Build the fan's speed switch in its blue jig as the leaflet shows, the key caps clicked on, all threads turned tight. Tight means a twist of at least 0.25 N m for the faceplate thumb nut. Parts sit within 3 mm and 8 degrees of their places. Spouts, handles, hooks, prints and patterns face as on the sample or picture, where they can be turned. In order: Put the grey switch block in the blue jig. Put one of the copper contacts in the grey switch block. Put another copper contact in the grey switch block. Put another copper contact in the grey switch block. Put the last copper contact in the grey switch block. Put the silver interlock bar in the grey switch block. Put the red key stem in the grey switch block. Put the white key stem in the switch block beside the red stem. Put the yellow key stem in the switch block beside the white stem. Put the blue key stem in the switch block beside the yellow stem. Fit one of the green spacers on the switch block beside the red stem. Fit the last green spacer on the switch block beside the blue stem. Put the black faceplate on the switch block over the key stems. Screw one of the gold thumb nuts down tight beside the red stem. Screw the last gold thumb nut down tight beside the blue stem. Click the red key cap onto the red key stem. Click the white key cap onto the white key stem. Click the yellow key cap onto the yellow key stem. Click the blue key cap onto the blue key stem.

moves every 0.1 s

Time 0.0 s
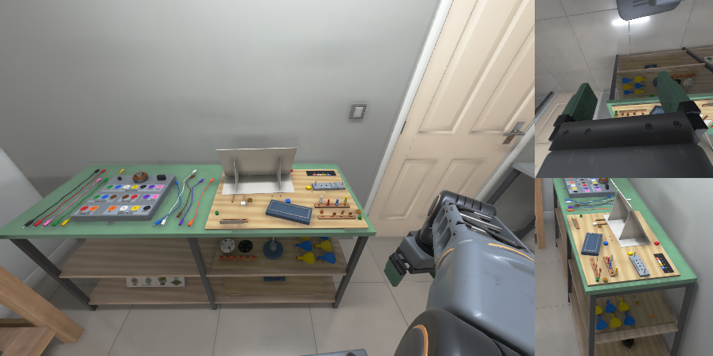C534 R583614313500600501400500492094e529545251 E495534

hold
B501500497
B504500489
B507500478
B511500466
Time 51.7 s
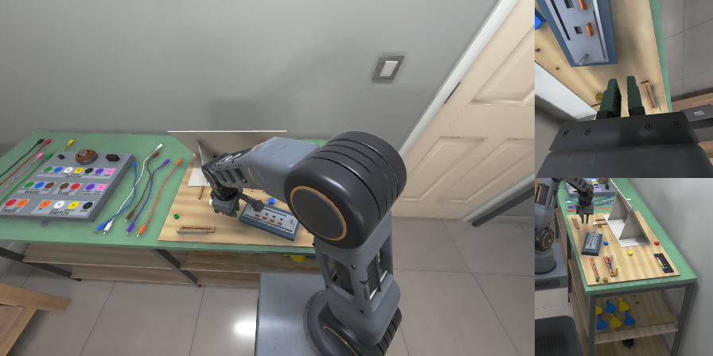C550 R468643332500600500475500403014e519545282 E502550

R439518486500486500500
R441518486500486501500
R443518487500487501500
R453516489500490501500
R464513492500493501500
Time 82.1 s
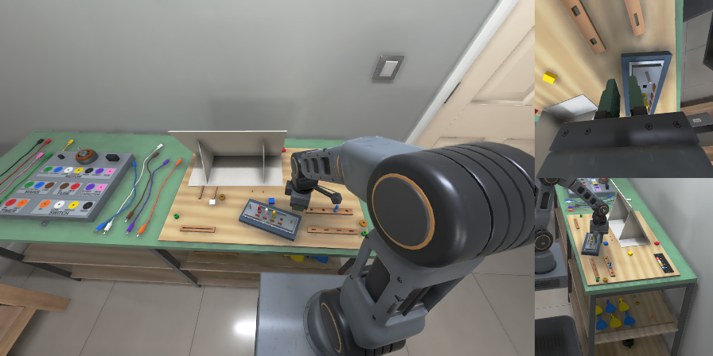C550 R528643339500600500477500403018e539539275 E502550

R560507511500487500500
R558507511500487500500
R553508510500488500500
R546509508501490500500
R533509506501494499500
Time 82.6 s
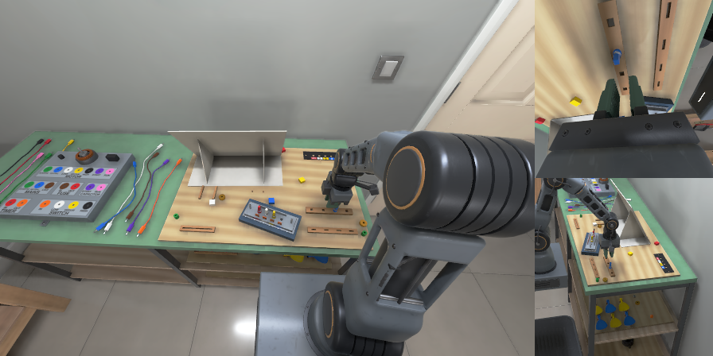C550 R557647344499600500499500400018e546541282 E502550

R519509503500497499500
R508506502
hold
hold
hold
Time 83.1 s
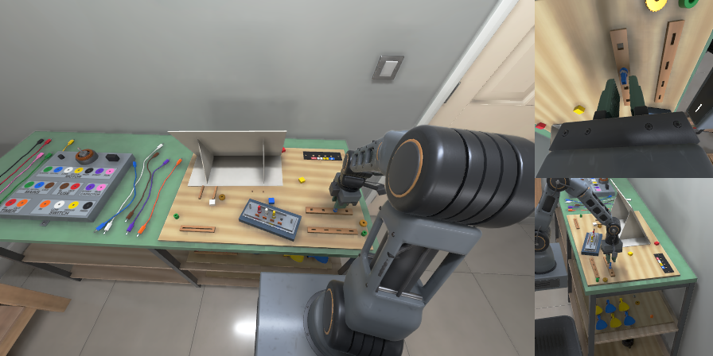C550 R562650345500600500501500400018e548542284 E502550

R500507500
R501514500500499500500
R501516500
R500513500
R499509500
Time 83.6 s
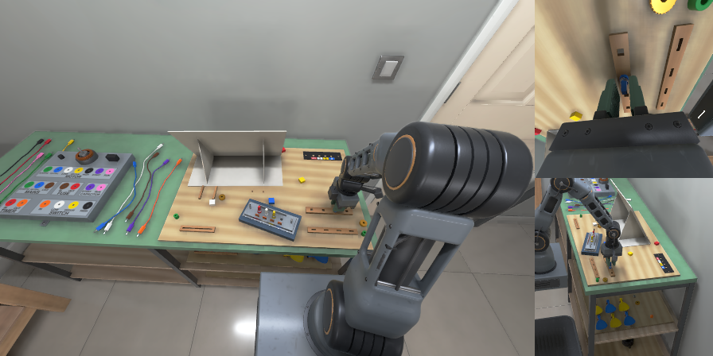C550 R562656345500600500502500400018e549544289 E502550

R500506500
hold
hold
R500500500500500500482
hold
hold
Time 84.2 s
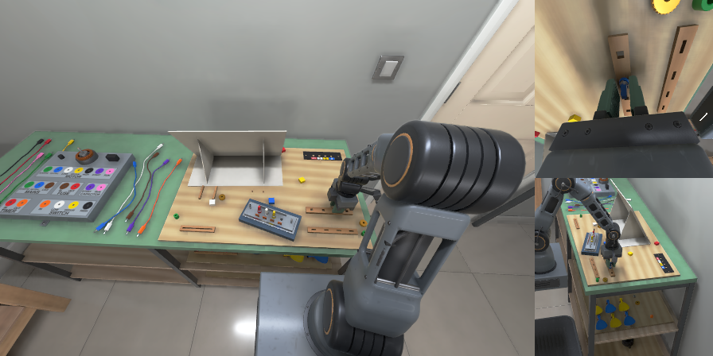C550 R562657345500600500502500400017e549544290 E502550

hold
hold
hold
hold
hold
R500494500
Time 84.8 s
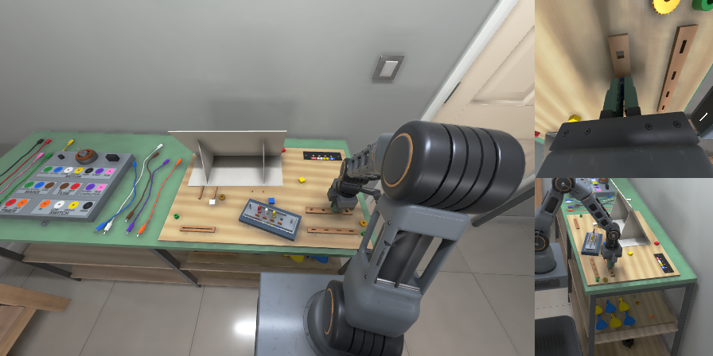C550 R562657345500600500502500400007e549544290 E502550

R498488500
R490485498500501500500
R480485495500503500500
R466486491500507500500
R454486488500511500500
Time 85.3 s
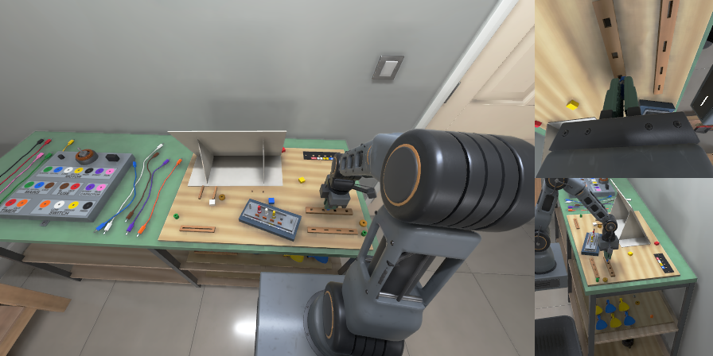C550 R551649342500600501495501400007e545541282 E502550

R447487487500513500500
R445488486500514500500
R444489485500514500500
R444489486500514501500
R449494487500513501500
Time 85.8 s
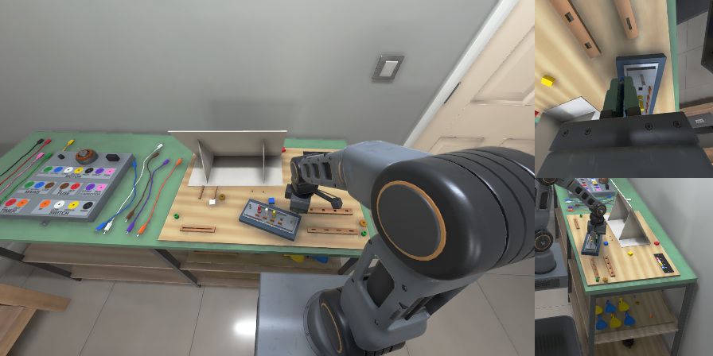C550 R522643335500600501471501404007e539539272 E502550

R456500489500510501500
R470506493499506501500
R484510497499503501500
R495508499
hold
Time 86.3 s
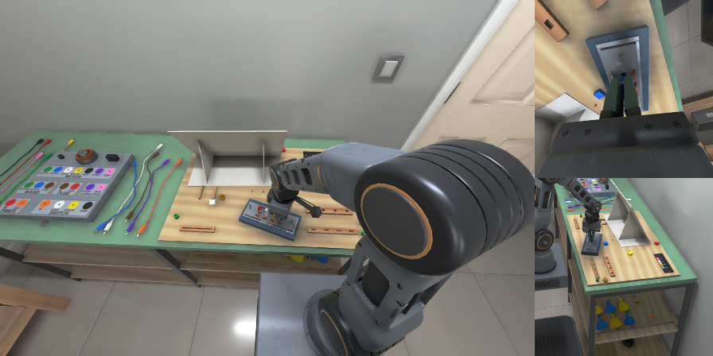C550 R511646332500600500463500407007e536539274 E502550

hold
hold
R500503501
R500506500
R500507500
R500506500
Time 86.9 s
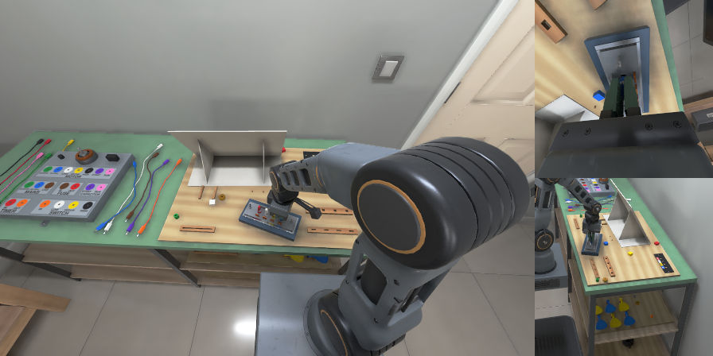C550 R511648332499600500463500407007e535540276 E502550

R500505500
R500505500
R500505500
R500505500
hold
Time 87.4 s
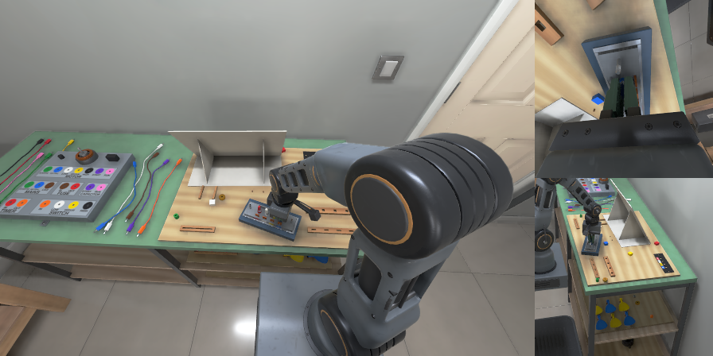C550 R511651332500600500463500407007e534540278 E502550

R501502500
hold
hold
R500500500
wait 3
R500500500500500500510
R500500500500500500507
hold
hold
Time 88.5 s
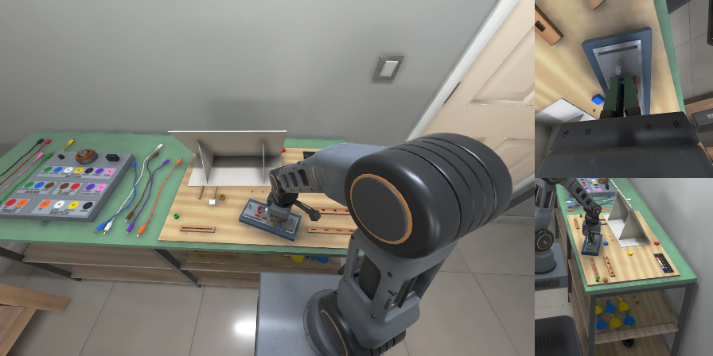C550 R511651332500600500463500407007e534540278 E502550

hold
hold
hold
hold
R500493500
R500485500
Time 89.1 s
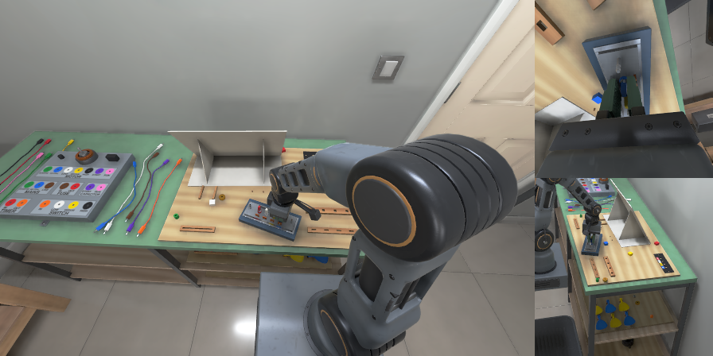C550 R511649332499600500463500407014e534540277 E502550

R498480500
R493481501500500500513
R478488502
R462496503
R448504504500500499500
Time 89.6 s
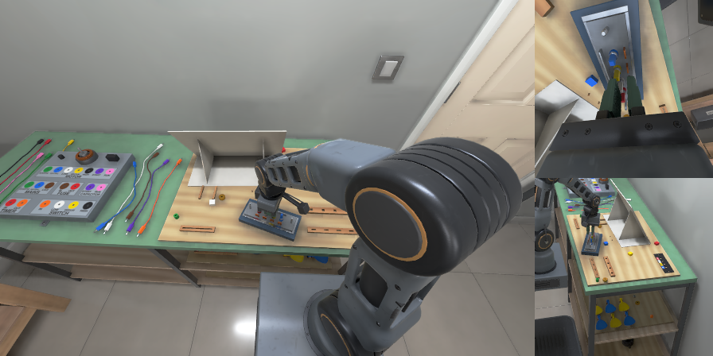C550 R500643333500600500463500407016e534540275 E502550

R439508504
R435510504
R434510504
R435510504
R434510504
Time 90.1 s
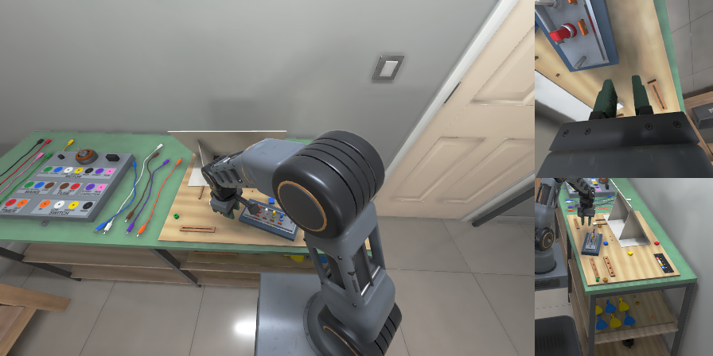C550 R466647335501600500463500407027e516547286 E502550

R434510505
R435510505501500501500
R435510505
R435510504
R439511504
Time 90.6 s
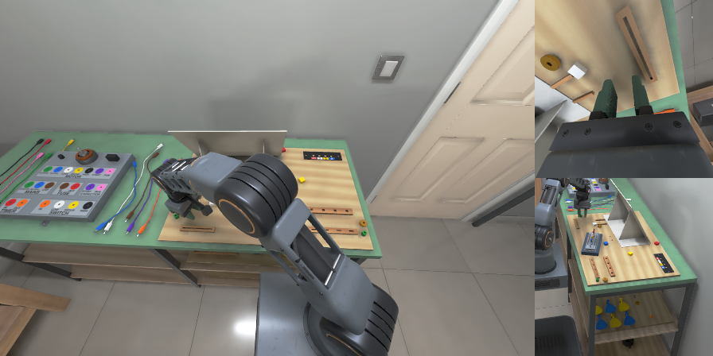C550 R432652337501600500463501407027e495563293 E502550

R447512504
R462512503
R477511503
R490506502
hold
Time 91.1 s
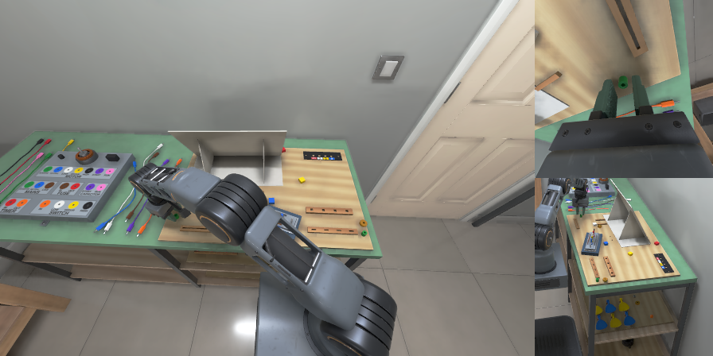C550 R417657338500600500463501407027e484578295 E502550

hold
hold
hold
R499506501
R499511502
R499512502
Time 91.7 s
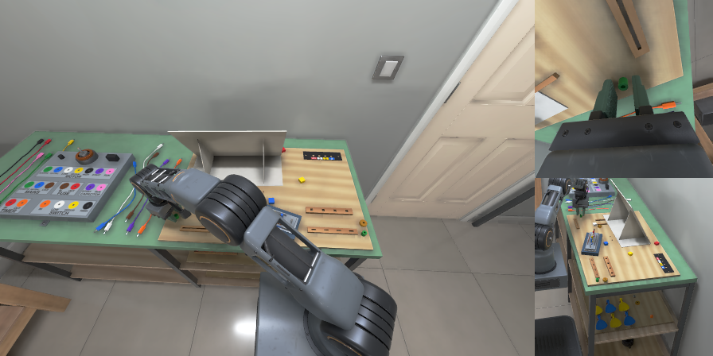C550 R417659339500600501463501407027e483579296 E502550

R499509501
R500507500
R500505500
hold
hold
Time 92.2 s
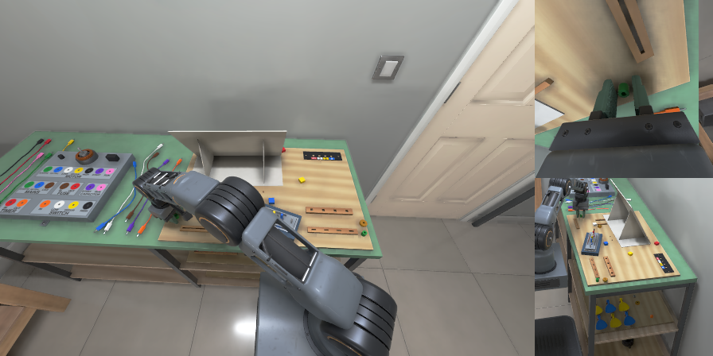C550 R417663339500600501463501407027e483581297 E502550

R500500500500500500474
hold
hold
hold
hold
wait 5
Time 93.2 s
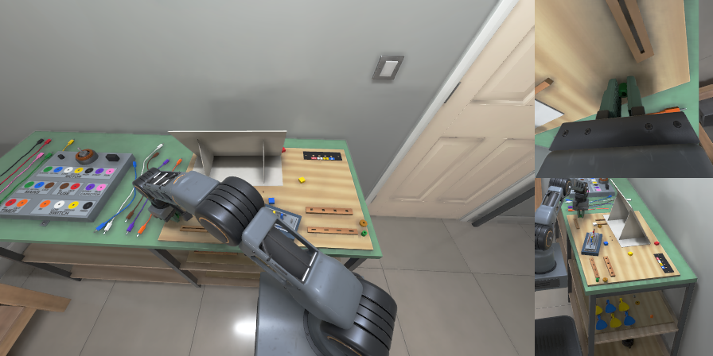C550 R417663339500600501463501407013e483581297 E502550

R504493501
R510487501
R525483502
R541482502
R554481503
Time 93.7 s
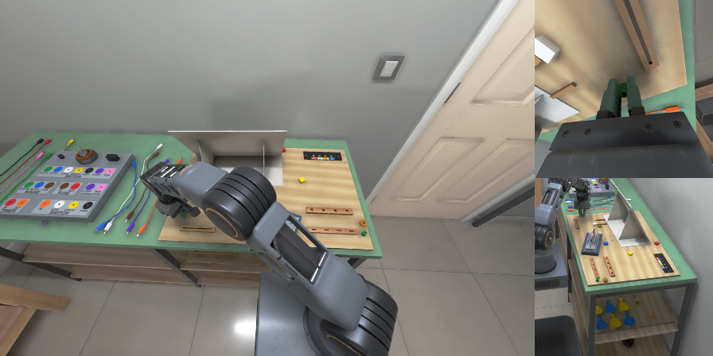C550 R427657340500600501463501407013e490571295 E502550

R561482503
R564484504
R564483504
R564483504
R564484504
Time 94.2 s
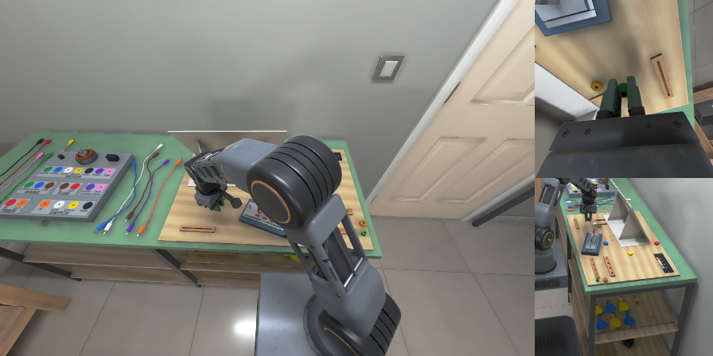C550 R459648342499600501463501407013e510552291 E502550

R560486504
R554489503
R539495502
R525501502
R511503502
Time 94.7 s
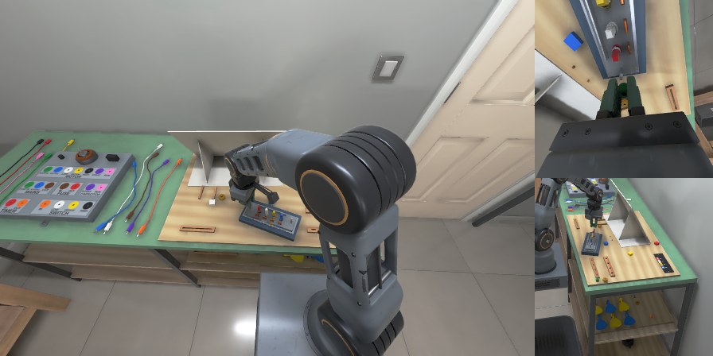C550 R483644343500600501463501407013e523545286 E502550

hold
hold
hold
R500501500
R500503500
R500505500
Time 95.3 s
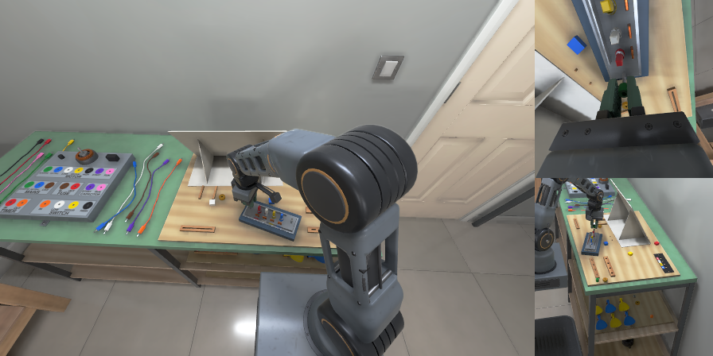C550 R484645343500600501463501407013e523545286 E502550

R500506500
R500506500
R500506500
R500505500
R500505500
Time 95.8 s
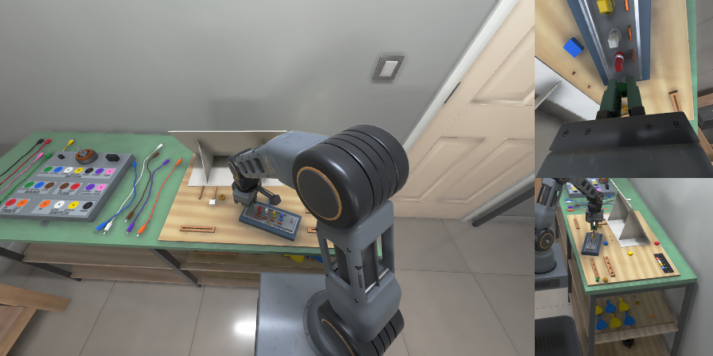C550 R484648343500600501463501407013e522546288 E502550

R500506500
R500506500
R500506500499500500500
R500506499
R500506500
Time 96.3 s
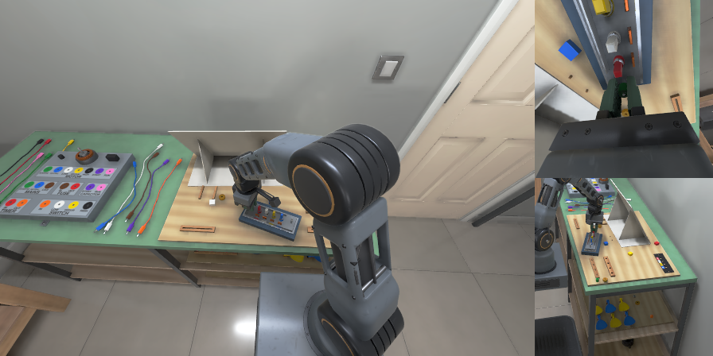C550 R484651343500600500463500407013e521547289 E502550

R500505500
R500505500
R500506500
R500506500
R500504500
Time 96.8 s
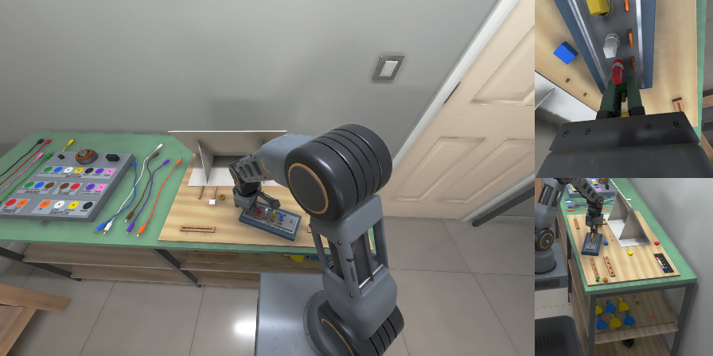C550 R484654343500600500463500407013e520548291 E502550

hold
hold
R500500500500500500510
R500500500500500500508
hold
hold
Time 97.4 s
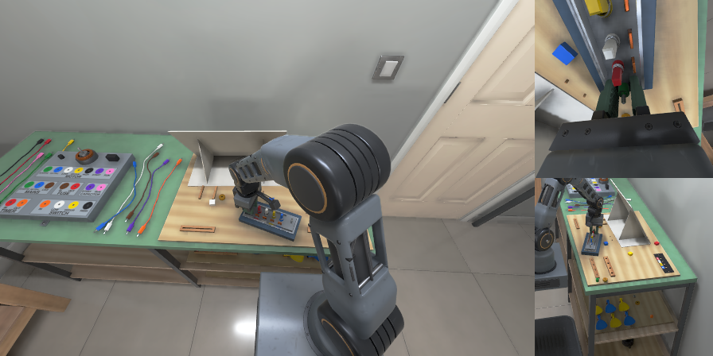C550 R484654343500600500463500407021e520548291 E502550

hold
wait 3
R501492500
R502482500
R509470498
R519465496
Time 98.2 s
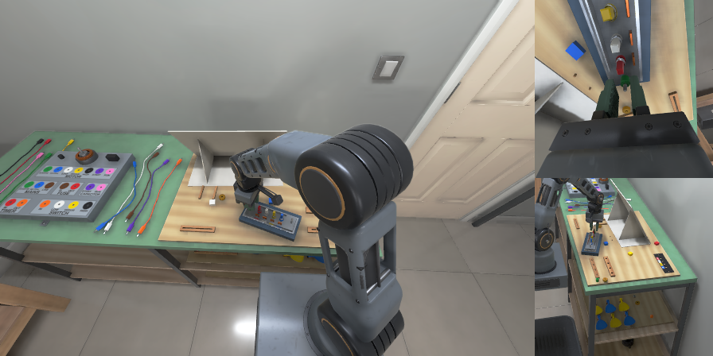C550 R487645342500600500463500407021e523546287 E502550

R537473492
R551488489
R560501487
R564508486500500500500
R565511486
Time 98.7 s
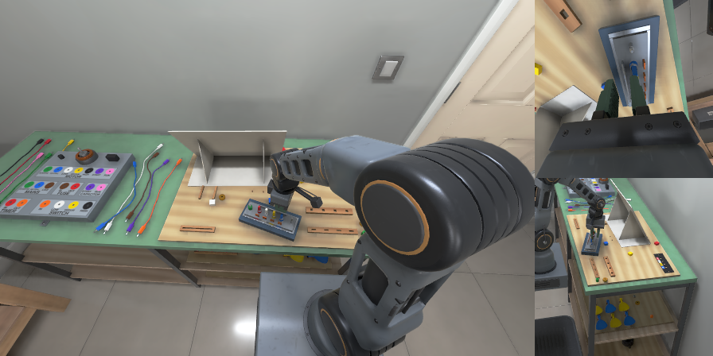C550 R515642336499600501463500407021e536540275 E502550

R565512486
R565512486
R564512486
R565511487500500500500
R565512487
